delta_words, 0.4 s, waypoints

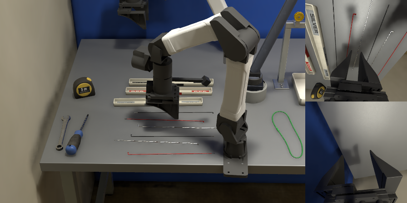R -54 894 1772, 2 100 -2, -11 -2 -99, 75. L 46 966 1277, -2 100 1, -7 1 -100, 24. Camera 1015, -2 58 81, 100 3 0

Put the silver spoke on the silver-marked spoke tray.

L left 1 down 38 near 7 tipnear 1 tipright 2 open 1
